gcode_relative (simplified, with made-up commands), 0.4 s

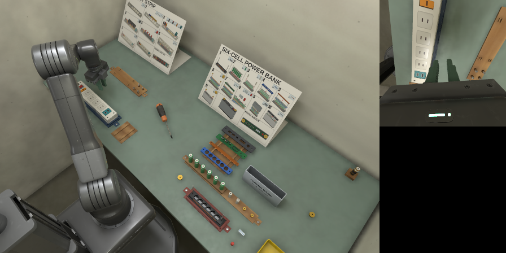R 381 481 931, 0 0 -100, 95 31 0, 18. Base. Camera 31 -435 1944, 39 38 -84, 70 -72 1

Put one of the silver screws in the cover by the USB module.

G91 G1 X73.9 Y-24.1 Z-15.4 A-0.4 B0.0 C15.7 S17.6
